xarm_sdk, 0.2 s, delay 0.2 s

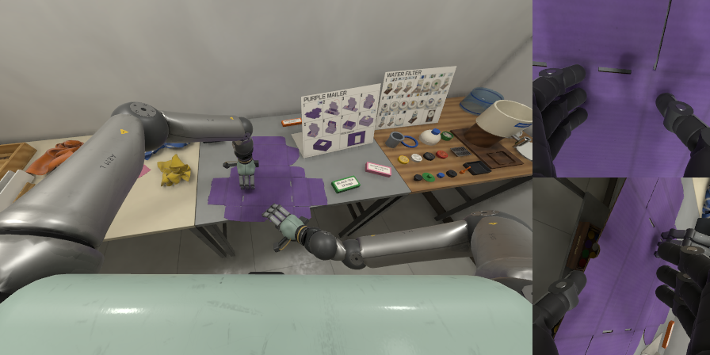R 376 -30 888, 55 56 -62, 44 44 79, 66, tips 0 -43 145, 23 41 147, 0 41 147, -23 41 147. L 589 84 847, -1 -1 -100, 100 1 -1, 65, tips 0 43 145, 23 -40 147, 0 -40 147, -23 -40 147. Base. Head 0 56. Camera 126 -1 1551, 56 0 -83, 0 -100 0
right.set_servo_cartesian([375.6, -30.0, 888.3, 128.2, -0.3, 135.2])
right.set_gripper_position(445)
right.move_thumb(0.0, -42.6, 144.7)
right.move_index(23.0, 41.1, 146.6)
right.move_middle(0.0, 41.1, 146.6)
right.move_ring(-23.0, 41.1, 146.6)
left.set_servo_cartesian([589.1, 84.2, 846.8, -179.4, 0.6, 90.4])
left.set_gripper_position(440)
left.move_thumb(0.0, 42.6, 145.1)
left.move_index(23.0, -40.5, 146.7)
left.move_middle(0.0, -40.5, 146.7)
left.move_ring(-23.0, -40.5, 146.7)
base.move(0.0, 0.0, 0.0)
head.move(0.2, 55.9)

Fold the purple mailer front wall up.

right.set_servo_cartesian([375.3, -29.9, 888.5, 128.2, -0.3, 135.2])
right.set_gripper_position(446)
right.move_thumb(0.0, -42.3, 144.8)
right.move_index(23.0, 40.9, 146.9)
right.move_middle(0.0, 40.9, 146.9)
right.move_ring(-23.0, 40.9, 146.9)
left.set_servo_cartesian([589.2, 84.5, 835.3, -179.5, 0.6, 90.4])
left.set_gripper_position(444)
left.move_thumb(0.0, 42.5, 145.2)
left.move_index(23.0, -40.8, 146.8)
left.move_middle(0.0, -40.8, 146.8)
left.move_ring(-23.0, -40.8, 146.8)
base.move(0.0, 0.1, 0.0)
